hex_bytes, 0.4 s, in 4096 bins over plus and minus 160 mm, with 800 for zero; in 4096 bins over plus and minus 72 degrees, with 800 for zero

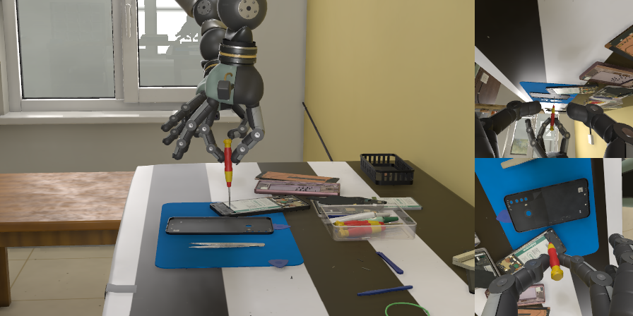R -13 244 1102, -9 100 3, -99 -9 11, 5, tips 0 -12 144, 23 78 145, 0 11 146, -23 78 145. L -33 264 1324, 4 71 -71, 100 0 5, 29, tips 0 24 129, 23 -102 129, 0 -23 131, -23 -103 129. Base. Camera 1051, 0 22 97, 100 0 0

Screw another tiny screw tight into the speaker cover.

8208177FE7D788A28CFFF800800800800800800800800800800800800800800800800800800C4E800800800800800800800800800800800800800800800
